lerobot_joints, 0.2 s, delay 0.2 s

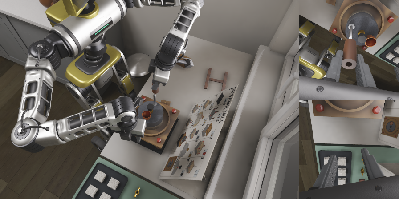R joints 82 51 -76 107 -93 99 119, 429 -220 233, 0 0 -100, 89 45 0, 46. L joints 105 14 -91 87 119 -90 104, 389 -22 320, -22 -13 -97, 50 -86 0, 24. Torso joints 460. Base. Camera 716 -427 1033, -36 40 -85, 78 62 -3
{"right_j1.pos": 81.6, "right_j2.pos": 51.2, "right_j3.pos": -76.1, "right_j4.pos": 107.3, "right_j5.pos": -92.9, "right_j6.pos": 98.7, "right_j7.pos": 118.6, "right_grip.pos": 42, "left_j1.pos": 104.9, "left_j2.pos": 13.7, "left_j3.pos": -90.9, "left_j4.pos": 86.7, "left_j5.pos": 118.8, "left_j6.pos": -90.1, "left_j7.pos": 104.0, "left_grip.pos": 22, "t1.pos": 460.1, "forward.pos": 0.0, "left.pos": 0.0, "turn_left.pos": 0.0}

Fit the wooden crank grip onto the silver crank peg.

{"right_j1.pos": 81.6, "right_j2.pos": 51.2, "right_j3.pos": -76.1, "right_j4.pos": 107.2, "right_j5.pos": -92.9, "right_j6.pos": 98.7, "right_j7.pos": 118.6, "right_grip.pos": 42, "left_j1.pos": 102.1, "left_j2.pos": 14.2, "left_j3.pos": -92.4, "left_j4.pos": 89.3, "left_j5.pos": 116.2, "left_j6.pos": -87.0, "left_j7.pos": 104.9, "left_grip.pos": 13, "t1.pos": 460.1, "forward.pos": 0.0, "left.pos": 0.0, "turn_left.pos": 0.0}
